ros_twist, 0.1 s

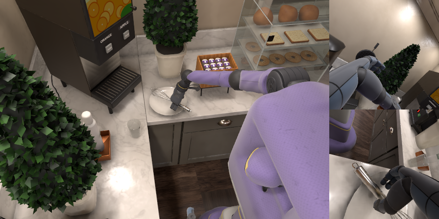R 278 -668 904, 0 -40 -92, 64 71 -30, 39, tips 17 13 106, 26 67 106, 7 67 106. L 453 81 1416, 19 -98 -11, -98 -18 -5, 83, tips 17 11 104, 26 -92 107, 7 -92 107. Camera 490 229 1996, -10 -62 -78, -99 15 1

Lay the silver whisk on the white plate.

right_twist: {linear: {x: -0.009, y: 0.051, z: 0.121}, angular: {x: 0.00, y: 0.00, z: 0.00}}
right_gripper: {position: 0.039}
right_thumb: {thumb_x: 0.000, thumb_y: 0.000, thumb_z: 0.000}
right_index: {index_x: 0.000, index_y: 0.000, index_z: 0.000}
right_middle: {middle_x: 0.000, middle_y: 0.000, middle_z: 0.000}
left_twist: {linear: {x: 0.000, y: 0.000, z: 0.000}, angular: {x: 0.00, y: 0.00, z: 0.00}}
left_gripper: {position: 0.083}
left_thumb: {thumb_x: 0.000, thumb_y: 0.000, thumb_z: 0.000}
left_index: {index_x: 0.000, index_y: 0.000, index_z: 0.000}
left_middle: {middle_x: 0.000, middle_y: 0.000, middle_z: 0.000}
